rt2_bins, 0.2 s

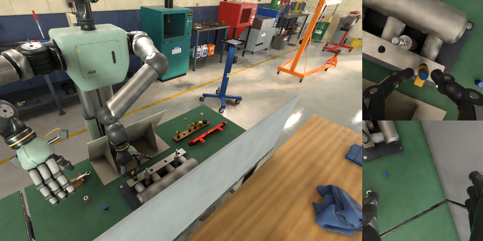R 578 -317 351, 42 27 -87, 90 -26 36, 126, tips 0 -75 145, 23 74 147, 0 74 147, -23 74 147. L 514 -85 115, 25 11 -96, 34 -94 -2, 24, tips 0 21 145, 23 -100 131, 0 -20 147, -23 -100 131. Base. Camera 1022 -284 833, -58 54 -61, 65 76 5

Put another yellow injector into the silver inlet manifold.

0 128 128 128 128 128 128 0 128 128 128 128 128 128 128 128 128 128 128 128 129 128 133 127 128 130 199 128 130 128 128 128 128 128 127 128 128 128 128 128 128 128
